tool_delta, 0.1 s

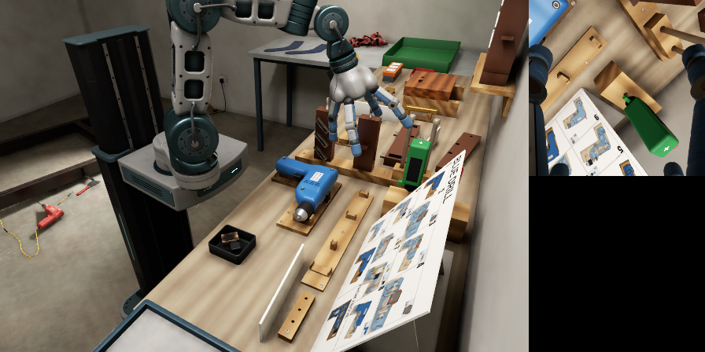R 237 389 782, 39 91 -11, 79 -39 -47, 160, tips 0 -94 158, 94 0 157, 0 93 158, -94 0 157. Base. Camera 624, -2 55 83, 100 3 0

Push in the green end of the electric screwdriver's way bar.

Rt500500500i499500500m500501500r500500500 B500500500
